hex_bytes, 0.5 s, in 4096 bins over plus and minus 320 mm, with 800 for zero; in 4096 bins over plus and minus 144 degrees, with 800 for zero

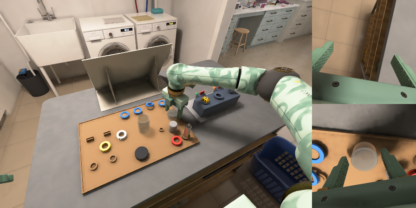R 80 486 445, 0 100 0, 68 0 -73, 62. L -493 446 117, -18 91 38, 91 0 42, 110. Base. Head -25 44. Camera 526, 0 70 72, 100 0 0

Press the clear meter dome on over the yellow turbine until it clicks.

801800822800800800A31800800800800800800000800800800800800
